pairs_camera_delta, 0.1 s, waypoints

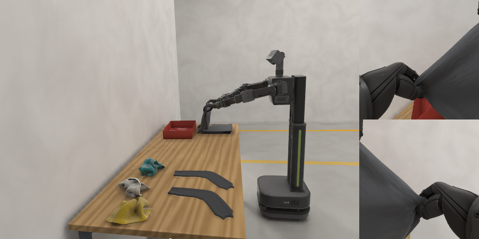R 282 -121 2591, -57 79 24, -82 -57 -5, 0, tips 10 40 101, 18 51 106, 3 50 105, -10 44 102, -24 45 92. L 237 -70 2375, -54 77 34, 80 60 -8, 2, tips 15 -36 103, 18 -51 107, 2 -49 106, -11 -41 103, -23 -43 92. Base. Camera 676, -6 -97 -22

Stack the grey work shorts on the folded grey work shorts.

R: position x=+41 y=+32 z=-1 rotation rx=+0.6 ry=-0.8 rz=+3.6 thumb thumb_x=+8 thumb_y=+26 thumb_z=-17 index index_x=-2 index_y=-23 index_z=-11 middle middle_x=+1 middle_y=-11 middle_z=-6 ring ring_x=-1 ring_y=-1 ring_z=-1 little little_x=+0 little_y=+0 little_z=+0 | L: position x=+42 y=+32 z=-1 rotation rx=+0.1 ry=+0.0 rz=+0.1 grip=-2 thumb thumb_x=+4 thumb_y=-32 thumb_z=-20 index index_x=-2 index_y=+25 index_z=-12 middle middle_x=+2 middle_y=+13 middle_z=-6 ring ring_x=+0 ring_y=+0 ring_z=+0 little little_x=+0 little_y=+0 little_z=+0 | base forward=+0 left=+0 turn_left=+0.0
